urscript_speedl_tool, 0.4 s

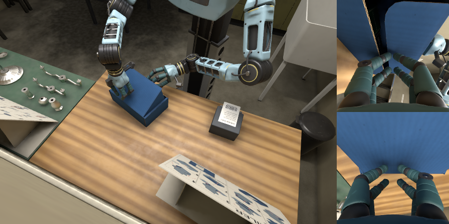R -202 656 525, 0 100 0, 76 0 -65, 18, tips 18 -17 131, 19 17 131, -19 17 131, -19 -17 131. L -80 669 606, -91 23 -34, -17 -97 -20, 2, tips 18 8 130, 19 -10 131, -19 -10 131, -19 10 131. Base. Camera 776, 0 84 54, 100 0 0

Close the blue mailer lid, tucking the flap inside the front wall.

speedl(in_tool([0.011, 0.001, 0.015, 0.00, 0.00, 0.00]), a=5) # right
rq_move(210) # right
set_thumb([0.000, 0.000, 0.000]) # right
set_index([0.000, 0.000, 0.000]) # right
set_middle([0.000, 0.000, 0.000]) # right
set_ring([0.000, 0.000, 0.000]) # right
speedl(in_tool([-0.010, -0.002, -0.017, 0.00, 0.00, 0.00]), a=5) # left
rq_move(240) # left
set_thumb([0.002, 0.005, 0.002]) # left
set_index([0.000, 0.000, 0.000]) # left
set_middle([0.000, 0.000, 0.000]) # left
set_ring([0.000, 0.000, 0.000]) # left
set_base([0.000, 0.000, 0.000])
